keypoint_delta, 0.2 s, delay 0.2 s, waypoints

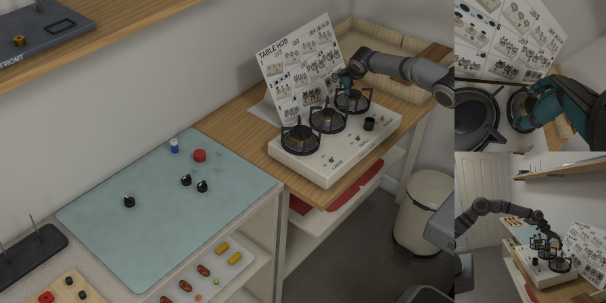R 378 1001 1430, 0 100 0, -1 0 100, 56, tips 12 5 104, 18 74 105, 4 73 105. Base. Camera 1159, -2 66 75, 100 3 0

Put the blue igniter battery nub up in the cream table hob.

R500500500499500495499500504t500500500i500501500m501500500 B523533500
